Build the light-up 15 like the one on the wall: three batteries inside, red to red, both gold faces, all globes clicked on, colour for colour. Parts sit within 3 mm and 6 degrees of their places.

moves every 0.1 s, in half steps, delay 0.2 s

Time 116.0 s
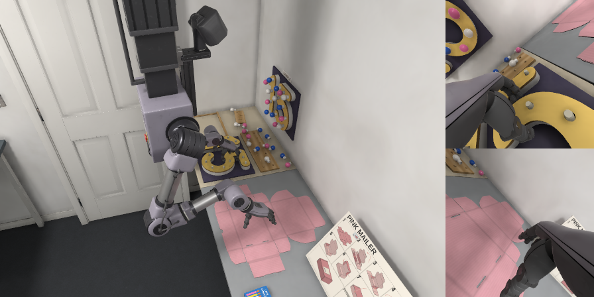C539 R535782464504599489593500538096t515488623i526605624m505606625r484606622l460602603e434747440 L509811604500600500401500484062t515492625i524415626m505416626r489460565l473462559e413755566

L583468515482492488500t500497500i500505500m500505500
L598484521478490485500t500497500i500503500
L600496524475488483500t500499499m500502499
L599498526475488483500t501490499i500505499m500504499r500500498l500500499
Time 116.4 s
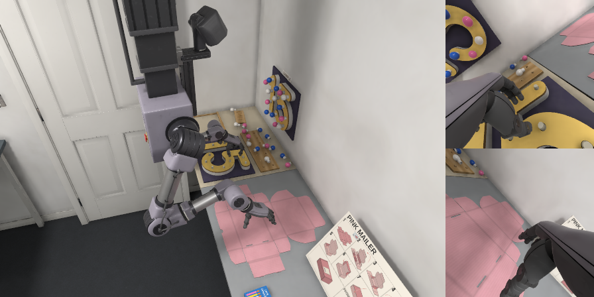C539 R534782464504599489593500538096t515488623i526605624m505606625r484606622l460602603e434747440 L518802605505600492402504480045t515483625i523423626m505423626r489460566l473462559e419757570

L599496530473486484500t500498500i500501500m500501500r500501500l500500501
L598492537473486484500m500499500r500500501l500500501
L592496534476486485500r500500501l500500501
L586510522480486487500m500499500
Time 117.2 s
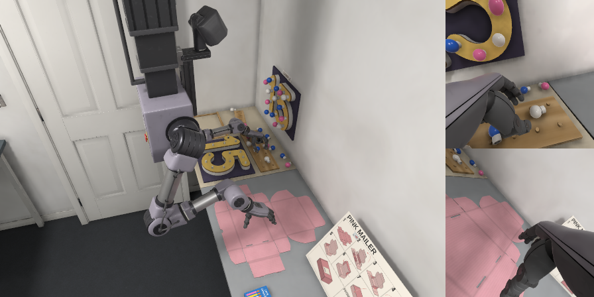C539 R535782464504599489593500538096t515488623i526605624m505606625r484606622l460602603e434747440 L559803613529588462409513460040t515481625i523426626m505426625r489460566l473462560e451755585

hold
hold
hold
L498500498
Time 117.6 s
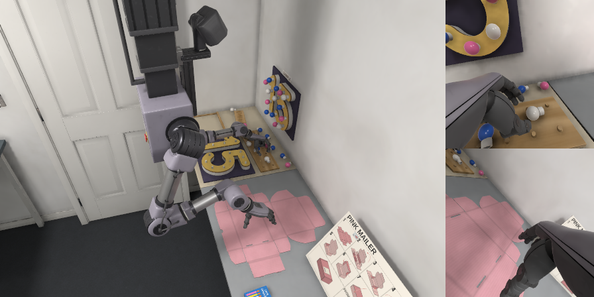C539 R535782464504599489593500538096t515488623i526605624m505606625r484606622l460602603e434747440 L560807612529588462409513460040t515481625i523426626m505426625r489460566l473462559e452754584

hold
hold
L500500500
L503504495500500498500
L507512489
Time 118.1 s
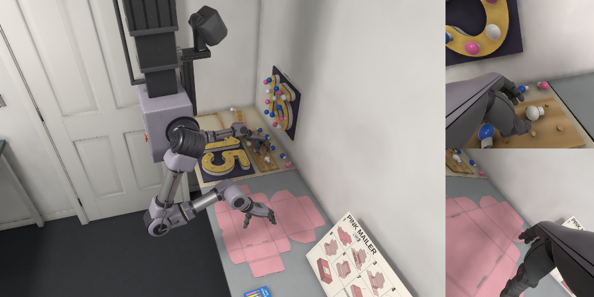C539 R535782464504599489593500538096t515488623i526605624m505606625r484606622l460602603e434747440 L560807612529588463409513460040t515481625i523426626m505426625r489460566l473462559e452755584

L512522482
L517530479
L518532481t500496500i500505500m500503501
L514524484t500494500i499506500m500505501
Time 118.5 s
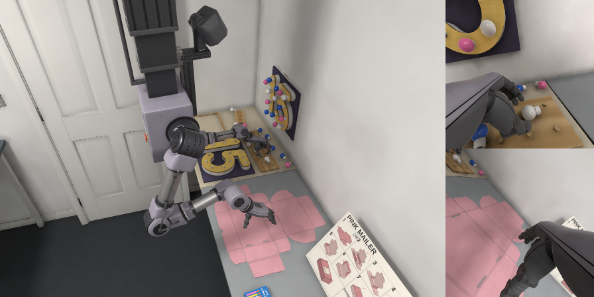C539 R535782464504599489593500538096t515488623i526605624m505606625r484606622l460602603e434747440 L561810609530588462410514460040t515481625i523426626m505426625r489460566l473462559e453755583

L507514491500500500500i499506500m500505500
Lt500495500i499507500m500506500
L500502500t500495500i499507500m500506500
Lt500495500i499507500m500506500
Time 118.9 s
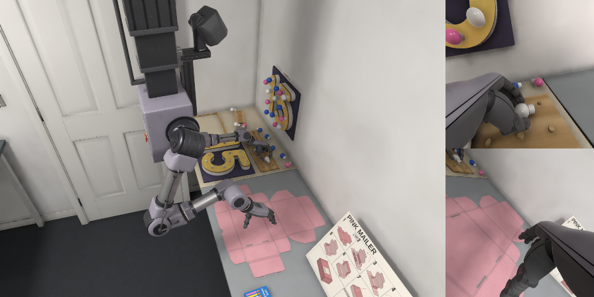C539 R535782464504599489593500538096t515488623i526605624m505606625r484606622l460602603e434747440 L564814607530588462410514460029t515475625i522432626m505430626r489460566l473462559e457754581

Lt500500499i500501499m500507499
Lt500493498i500505498m500503498
Lt501485496i499508497m500505497r500500498l500500498
Lt502482496i499509498m500505498r500500497
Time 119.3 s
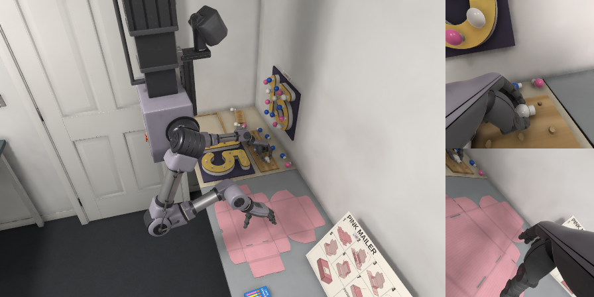C539 R535782464504599489593500538096t515488623i526605624m505606625r484606622l460602603e434747440 L564814607530588462410514460025t515475625i522436626m505435626r489460566l473462559e457754581

Lm500506498r500500497l500500497
L492492503502500502500i499510498r500500497
L481474511505500503500t502483495i499511497m500508497r500500497l500500498
L464462519513502506500t501485496i499510497m500507497r500500497l500500498
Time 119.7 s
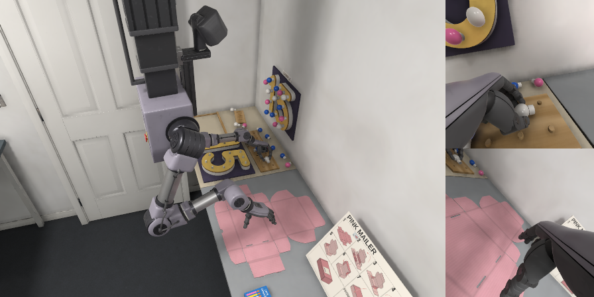C539 R535782464504599489593500538096t515488623i526605624m505606625r484606622l460602603e434747440 L563814607530588463410514460023t515473625i522436626m505434625r489460563l473462556e457754581

L446460530524502513500t502483496r500500497l500500498
L432462536531502518500t502481495i499511497m500508497r500499497l500499498
L431468538533502520500t503479494i499511496m500509497l500499498
L433474538535502519500t503478493i499512496r500499498l500499498
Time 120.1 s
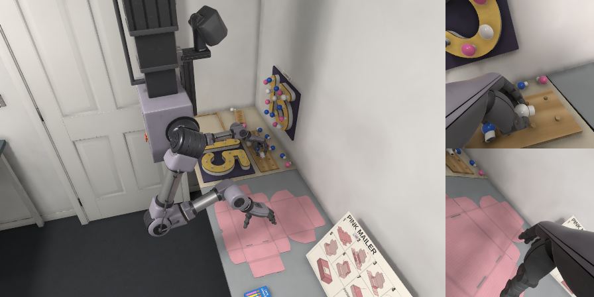C539 R535782464504599489593500538096t515488623i526605624m505606625r484606622l460602603e434747440 L553806613522594476408512462023t514474625i522437626m505434625r489460559l473462554e448756580

L438480535535502519500r500499498l500499498
L438482533535502519500
L440486533535502519500
L440486531537502519500r500499499l500499499
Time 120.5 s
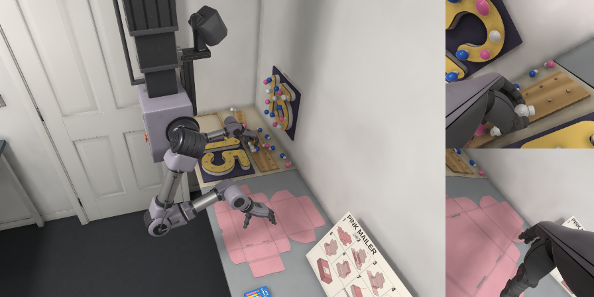C539 R535782464504599489593500538096t515488623i526605624m505606625r484606622l460602603e434747440 L541802621511599497407509466022t514473624i522437626m505435625r488458557l473461552e441757579

L442488530537502517500
L445490526535502517500
L445492526537502517500
L447492524537502517500
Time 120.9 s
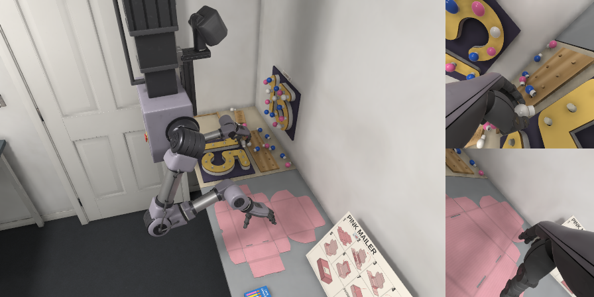C539 R535782464504599489593500538096t515488623i526605624m505606625r484606622l460602603e434747440 L527799629498597525405506469022t514473624i522437626m505435625r488457555l472460551e433758575

L447496524537502517500
L448498521536504515500t504481495i499510497m500508498
L448498519536504515500t504483496i499509498m500507498
L448502517536502515500t504481495i499510497m500508497
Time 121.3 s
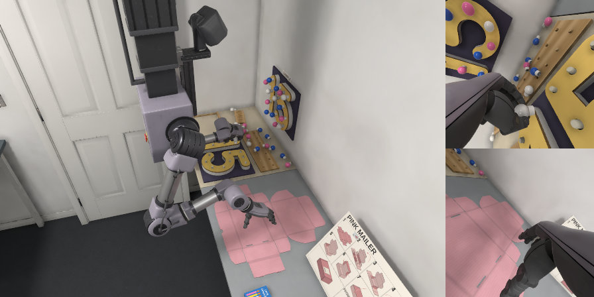C539 R535782464504599489593500538096t515488623i526605624m505606625r484606622l460602603e434747440 L517797634489588547404503472022t514473624i522437626m505434625r488457555l472460551e428758572

L446506518538502515500t503483495i499510497m500507497
L452512515532504512500t502483495
L461518512523504509500t502484496i499509497m500506498
L475516508515502504500
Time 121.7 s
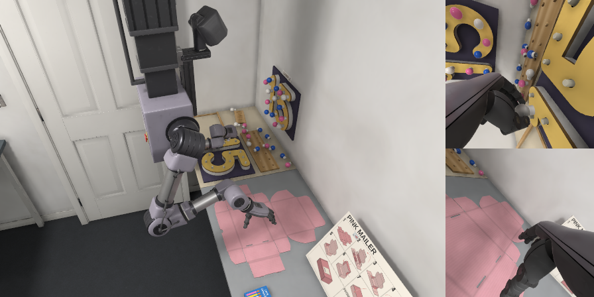C539 R535782464504599489593500538096t515488623i526605624m505606625r484606622l460602603e434747440 L506797639483571568403501474023t515473625i522436626m505435625r488457555l472460551e419757569

L489514506
L496508503
hold
hold
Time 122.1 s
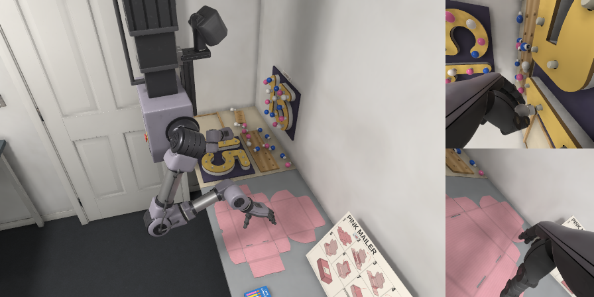C539 R534782464504599489593500538096t515488623i526605624m505606625r484606622l460602603e434747440 L501800641482565574403500476023t515474625i522436626m505435625r488457555l472460551e414755569

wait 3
L500502498
L499504496501500496500
L499506496
L500506498502498498500
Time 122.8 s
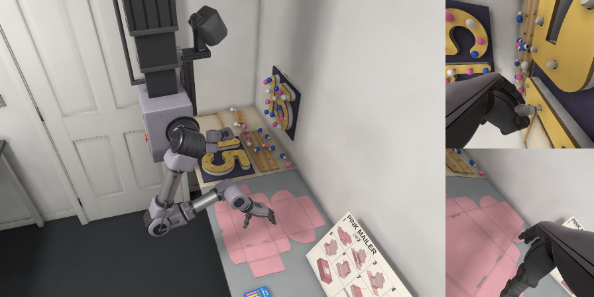C539 R535782464504599489593500538096t515488623i526605624m505606625r484606622l460602603e434747440 L501800640483565574403502476023t515474625i522436626m505435625r488457555l472460551e413755569

L500506500
L500506500
L500508500
L500510502
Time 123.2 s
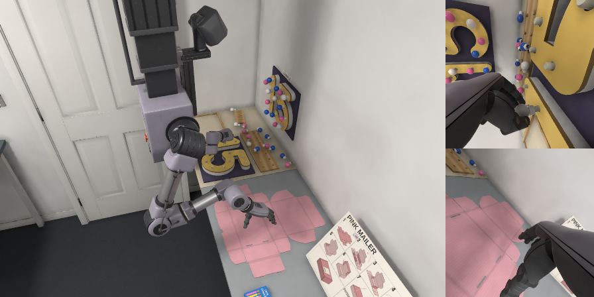C539 R535782464504599489593500538096t515488623i526605624m505606625r484606622l460602603e434747440 L501802640482564575403503475023t515474625i522436626m505435625r488457555l472460551e413755569

L500510502
L500510500
L500508498
L500504500
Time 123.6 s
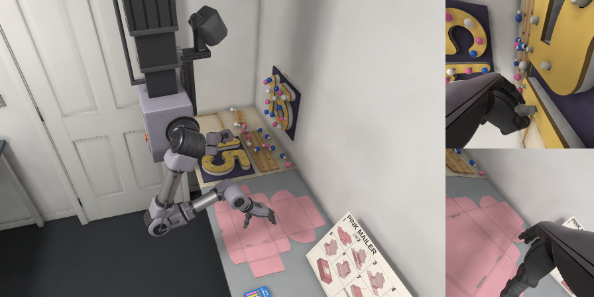C539 R535782464504599489593500538096t515488623i526605624m505606625r484606622l460602603e434747440 L501804640483564575403503475023t515474625i522436626m505435625r488457555l472460551e414755570

Lt501483495m500505498
hold
hold
Lt501492498i500505499m500503499
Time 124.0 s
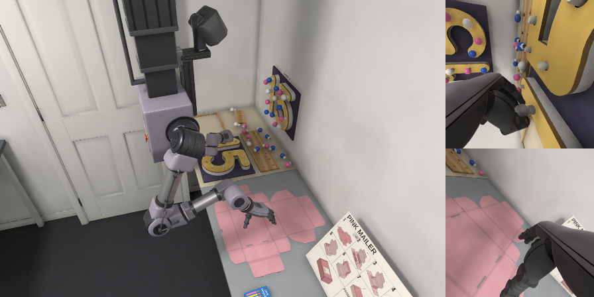C539 R535782464504599489593500538096t515488623i526605624m505606625r484606622l460602603e434747440 L501804640483564575403503475023t515473625i522436626m505434625r488457555l472460551e414755570

Lt501501500i500501500m500501500
Li500499500m500501500
Lt501501500m500499500
Li500499500
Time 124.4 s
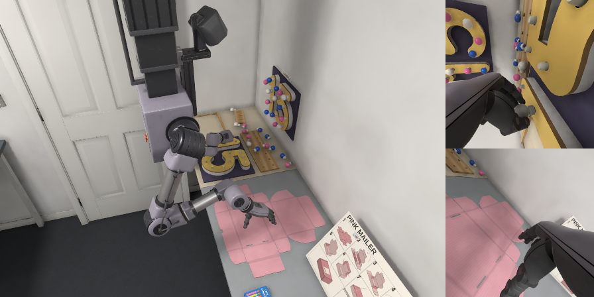C539 R535782464504599489593500538096t515488623i526605624m505606625r484606622l460602603e434747440 L501804640483564575403503475025t515475625i522436626m505434626r488457555l472460551e414755570

Lt500501500i500499500m500498500
Lt500505500i501495500m500495500r500500501
Lt500506500i501492500m500494500r500502505l500501504
Lt500503500i501494500m500496500r500503506l501503505
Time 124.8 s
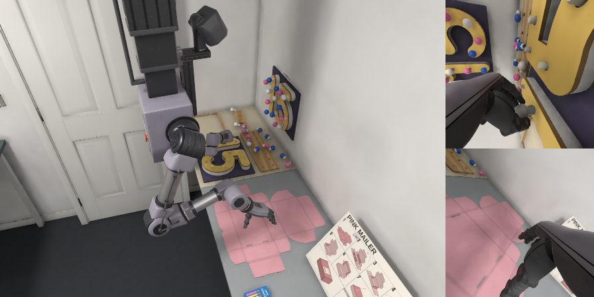C539 R535782464504599489593500538096t515488623i526605624m505606625r484606622l460602603e434747440 L501804640483564575403503475029t515477625i522433626m505431626r488457556l472460551e414755570

Lr500502507l501502506
Lt500498500r500501506l500501505
Lr500500504
L502494498496498499500t500501500i500498500m500498500l500500502
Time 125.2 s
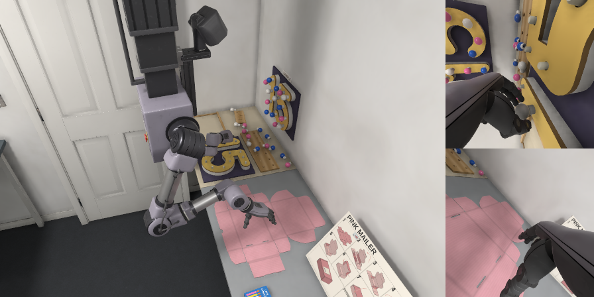C539 R535782464504599489593500538096t515488623i526605624m505606625r484606622l460602603e434747440 L501804640483564575403503475037t515480625i523427626m505427626r489460564l473462557e414755570

L503484493491494493500l500500501
L507480493484488488500r500500501
L508486497478482487500
L512492498471478484500
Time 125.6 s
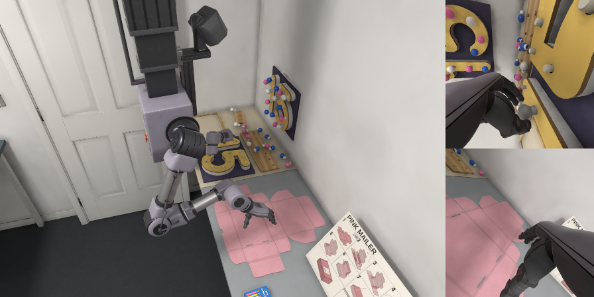C539 R535782464504599489593500538096t515488623i526605624m505606625r484606622l460602603e434747440 L502802639483568571404504472039t515480625i523426626m505425626r489460565l473462559e414755569

L514496498469478482500
L518498496469480484500
L521498493469480484500
L531496490469478484500
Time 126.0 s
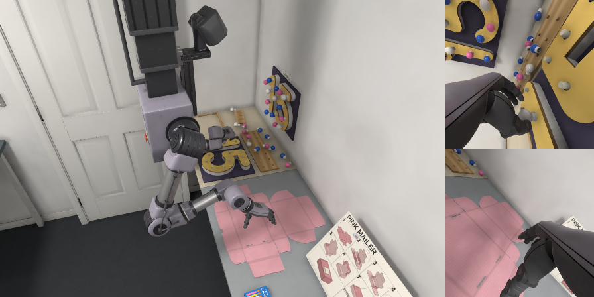C539 R535782464504599489593500538096t515488623i526605624m505606625r484606622l460602603e434747440 L504802638482583553410508457040t515481625i523425626m505425626r489460566l473462559e417756570

L539494488469478484500
L553488488470476488500
L567484490473474492500
L576494491476470499500
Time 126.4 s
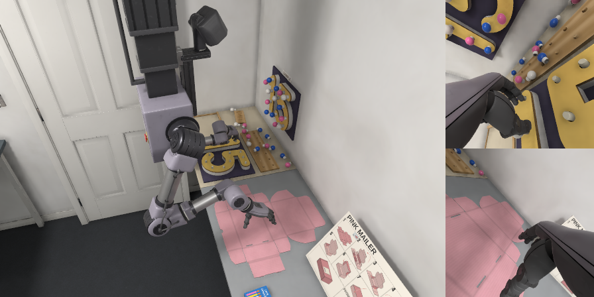C539 R534782464504599489593500538096t515488623i526605624m505606625r484606622l460602603e434747440 L512801635485595528420505441040t515481625i523425626m505425626r489460566l473462559e427757573

L572518494481468507500
L577534499482470504500
L590534508485476492500
L603518518485484480500
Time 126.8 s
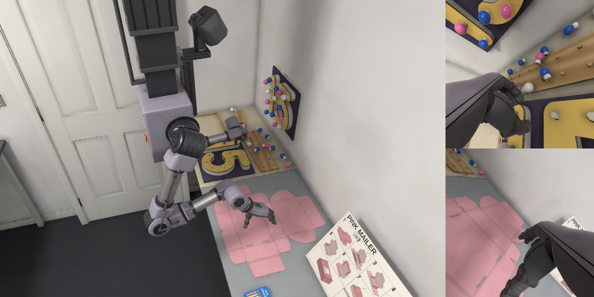C539 R535782464504599489593500538096t515488623i526605624m505606625r484606622l460602603e434747440 L527804633480597510434494425040t515481625i523425626m505425626r489460566l473462559e448757574

L604500524488490471500
L605488528489494465500
L605482528491494463500
L590486524492496469500
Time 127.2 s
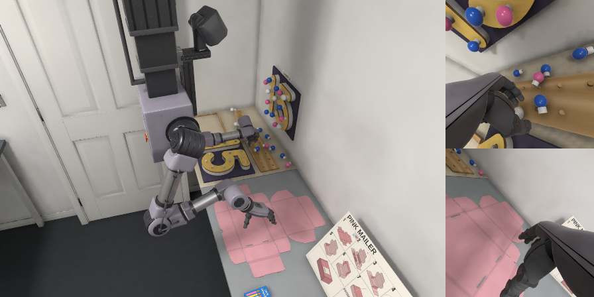C539 R535782464504599489593500538096t515488623i526605624m505606625r484606622l460602603e434747440 L550805636496600499441497419040t515481625i523425626m505425626r489460566l473462559e464752581

L567500517495498477500
L536510509498500486500
L514508502
hold
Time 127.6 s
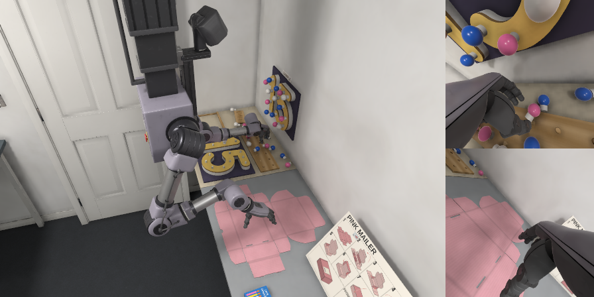C539 R535782464504599489593500538096t515488623i526605624m505606625r484606622l460602603e434747440 L564804639512599494442502418040t515481625i523425626m505425626r489460566l473462559e472748584

hold
hold
hold
L502512500500498498500
L506524499
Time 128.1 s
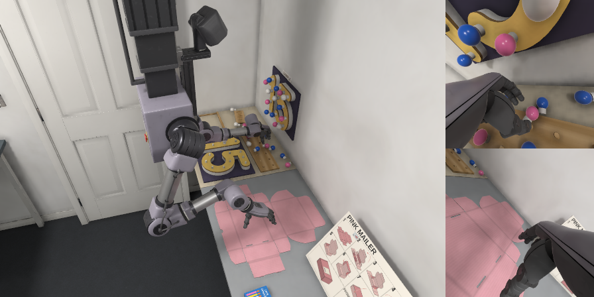C539 R535782464504599489593500538096t515488623i526605624m505606625r484606622l460602603e434747440 L565804639513599494442503418040t515481625i523425626m505425626r489460566l473462559e473747585

L512536496
L516540496t500497500i500504500m500503500
L514534496t500494500i499508500m500506500
L508524497
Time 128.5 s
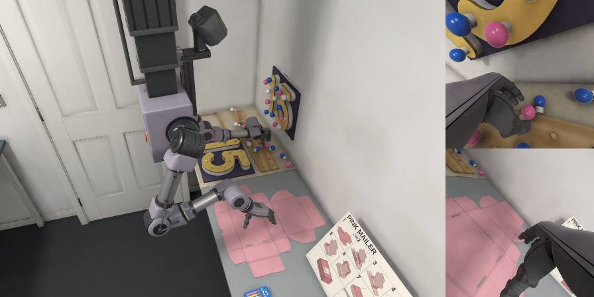C539 R535782464504599489593500538096t515488623i526605624m505606625r484606622l460602603e434747440 L567811639514599494443503418039t515480625i523426626m505426626r489460566l473462559e476745585

Lt500495499i499508499m500506499
L500504500t500495499i499508499m500506499
Lt500501500i500502500m500506500
Lt500497499i500502499m500501499
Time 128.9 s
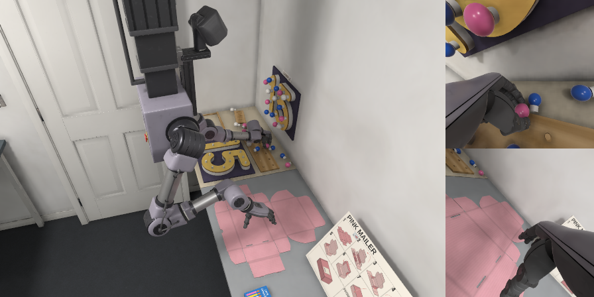C539 R535782464504599489593500538096t515488623i526605624m505606625r484606622l460602603e434747440 L568814638514599494443503418027t515475624i522434626m505432625r489460566l473462559e478744585

Lt501489497i500505498m500503498r500500498l500500499
Lt502481495i499509497m500506497r500500497l500500497
Lt501486497i499507498m500505498
Lr500500497
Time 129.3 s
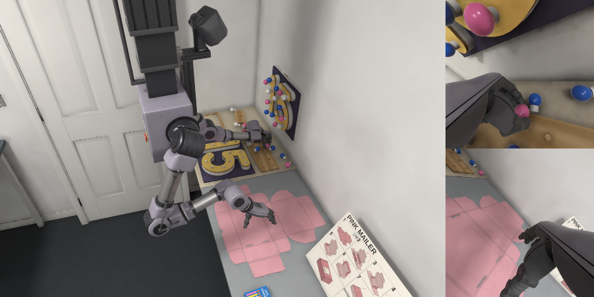C539 R535782464504599489593500538096t515488623i526605624m505606625r484606622l460602603e434747440 L568814638514599494443503418025t515475624i522436625m505434625r489460565l473462559e478744585

L500496500m500506498r500500497l500500498
L494476501500498500500l500500498
L486452500500494498500r500500497l500500498
L464430499500484498500l500499498
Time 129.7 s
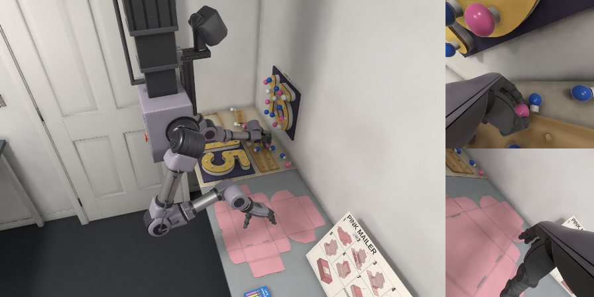C539 R535782464504599489593500538096t515488623i526605624m505606625r484606622l460602603e434747440 L568812638514599494443503418024t515474624i522436625m505434625r489460561l473462555e477745585

L443416498502476498500t502485496i499508498r500499497l500499498
L425416498502472498500t502483495i499509497m500507497l500499498
L421424499502472498500t502481495i499510497m500508497r500499498l500499498
L429442500500476498500r500499498
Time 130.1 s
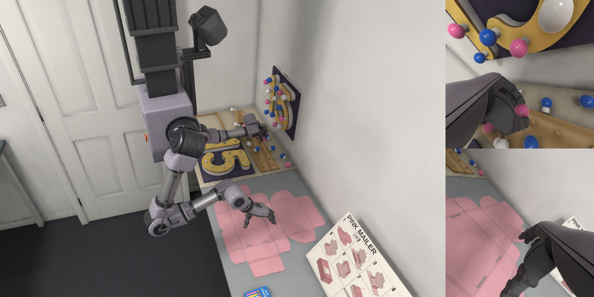C539 R535782464504599489593500538096t515488623i526605624m505606625r484606622l460602603e434747440 L558796638517598497456505410023t515474624i522436625m505434625r488459558l473461553e465751581

L445458500500482498500l500499499
L472478500r500499499
hold
L500500500t502487497i499507499m500505499r500499500
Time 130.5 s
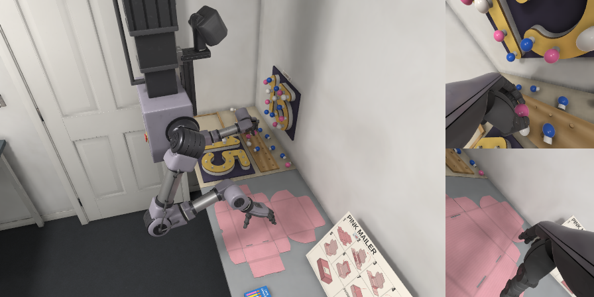C539 R534782464504599489593500538096t515488623i526605624m505606625r484606622l460602603e434747440 L546787639519598500468506405023t515473624i522436625m505434625r488458556l472460551e457754579

hold
Li499507498
Lm500506498
B501504500
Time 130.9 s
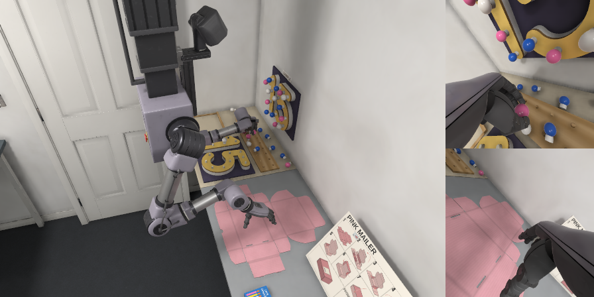C539 R535782464504599489593500538096t515488623i526605624m505606625r484606622l460602603e434747440 L546787638519598499468506405024t515473624i522436626m505434625r488457556l472460551e457754579

B503514500
B506529500
B509543500
B511554500
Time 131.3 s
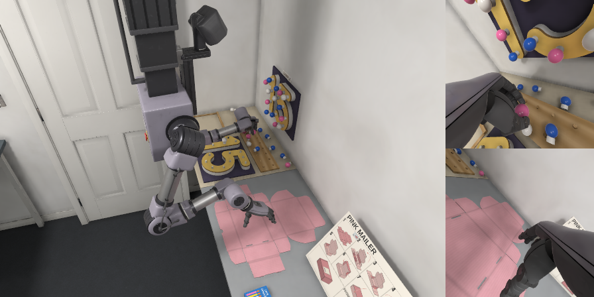C539 R534782468504599489593500538096t515488623i526605624m505606625r484606622l460602603e433747445 L546787643519598499468506405023t515474624i522436625m505434625r488457556l472460551e456754584

B512560500
B512559501
B512556501
B510547500
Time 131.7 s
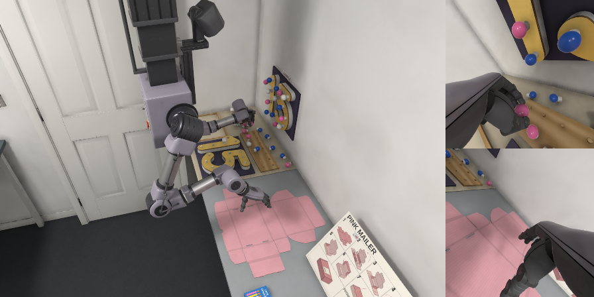C539 R531782492504599489593500538096t515488623i526605624m505606625r484606622l460602603e431747469 L543787667519598500468506405023t515474624i522436625m505434625r488457556l472460551e454754608

B507535500
B504519500
hold
hold
